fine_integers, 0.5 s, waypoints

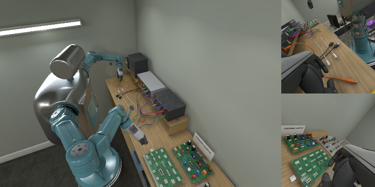R 436 -300 1023, 17 12 -98, 58 -82 0, 11, tips 17 28 106, 18 66 108, 7 43 74. L 314 557 886, -22 0 -97, -33 94 8, 11, tips 17 -28 106, 17 -66 107, 6 -43 74. Base. Camera 397 -780 1743, 8 78 -62, 99 -14 -4
43605,-29975,102258,-29194,-9243,-3097,1113,1723,2842,10650,1751,6561,10752,667,4348,7354,31414,55704,88645,5026,-28748,-602,1145,1729,-2810,10613,1745,-6584,10722,629,-4327,7411,0,0,0

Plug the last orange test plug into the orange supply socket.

43630,-29975,102248,-29195,-9244,-3098,1159,1665,2821,10591,1768,6619,10767,668,4327,7324,29439,57030,85702,-4002,-29065,-644,1140,1725,-2818,10612,1756,-6626,10706,627,-4359,7345,0,-1,1
